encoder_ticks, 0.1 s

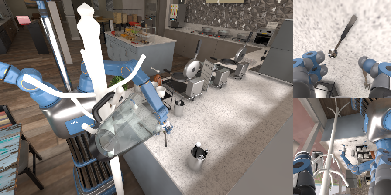R joints -91 -30 -65 80 -22 101 -146, 360 -293 1567, 12 48 -87, -97 26 0, 115, tips 0 -72 116, 15 70 117, -15 70 117. L joints 18 65 -22 72 -23 35 77, 492 470 998, -7 25 -97, -11 -97 -24, 57, tips 0 41 111, 15 -39 112, -15 -39 112. Torso joints 440. Camera 991 -26 1749, -68 47 -56, 56 83 2
1014,1711,1313,2963,1796,3196,387,115,0,-72,116,15,70,117,-15,70,117,2257,2788,1798,2869,1788,2445,2924,57,0,41,111,15,-39,112,-15,-39,112,440

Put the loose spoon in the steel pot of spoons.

1014,1711,1313,2963,1795,3196,387,115,0,-72,116,15,70,117,-15,70,117,2368,2763,1901,2849,1772,2457,2704,51,0,35,110,15,-35,112,-15,-35,111,440
